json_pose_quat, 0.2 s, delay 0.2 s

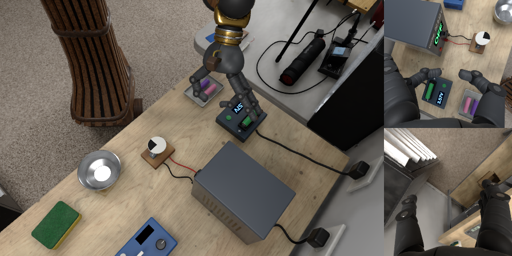R 701 -238 153, 0 0 -100, 0 100 0, 126, tips 0 -75 145, 23 74 147, 0 74 147, -23 74 147. L 629 526 175, 54 -13 -83, -50 -84 -20, 30, tips 0 29 129, 23 -102 130, 0 -19 131, -23 -102 130. Camera 973 422 706, -47 8 -88, 6 100 6
{"right": {"position": [0.701, -0.238, 0.153], "rotation": [0.000, -0.001, -1.000, 0.000], "gripper": 0.126, "thumb": [0.000, -0.075, 0.145], "index": [0.023, 0.074, 0.147], "middle": [0.000, 0.074, 0.147], "ring": [-0.023, 0.074, 0.147]}, "left": {"position": [0.629, 0.526, 0.175], "rotation": [0.020, -0.915, 0.279, -0.291], "gripper": 0.030, "thumb": [0.000, 0.029, 0.129], "index": [0.023, -0.102, 0.130], "middle": [0.000, -0.019, 0.131], "ring": [-0.023, -0.102, 0.130]}}

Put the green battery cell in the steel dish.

{"right": {"position": [0.700, -0.237, 0.154], "rotation": [0.000, 0.000, -1.000, 0.000]}, "left": {"position": [0.609, 0.604, 0.154], "rotation": [-0.063, -0.903, 0.340, -0.255], "gripper": 0.022, "thumb": [0.000, 0.021, 0.129], "middle": [0.000, -0.018, 0.131]}}
